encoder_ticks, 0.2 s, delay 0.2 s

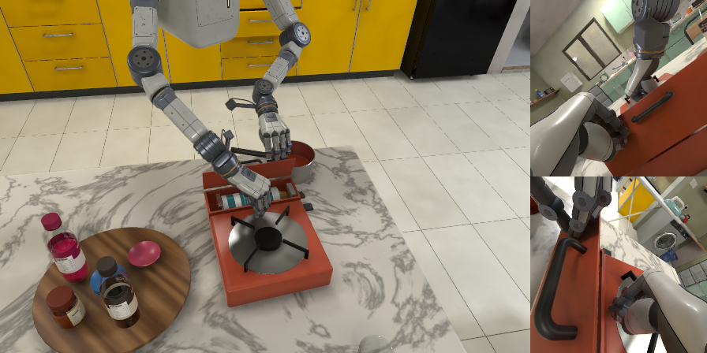R joints 51 33 -74 44 105 -29 -55, 562 -218 85, 9 -2 -100, 77 64 6, 0, tips 14 47 122, 21 50 126, 5 49 124, -13 51 121, -28 53 109. L joints 39 11 -82 77 -32 -39 85, 496 -111 148, 47 -24 -85, -75 40 -53, 0, tips 13 -42 123, 22 -50 125, 4 -48 125, -13 -51 122, -28 -53 109. Torso joints 692. Camera 1134 -696 845, -57 50 -66, 65 76 2
2626,2427,1211,2551,3239,1721,1422,0,14,47,122,21,50,126,5,49,124,-13,51,121,-28,53,109,2488,2176,1114,2923,1688,1604,3015,0,13,-42,123,22,-50,125,4,-48,125,-13,-51,122,-28,-53,109,692

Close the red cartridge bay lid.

2656,2495,1183,2648,3195,1704,1512,0,19,74,107,19,32,117,5,42,120,-13,51,121,-28,53,109,2551,2094,1100,2765,1812,1665,2967,0,14,-43,122,22,-50,126,4,-51,125,-13,-51,122,-27,-53,109,692
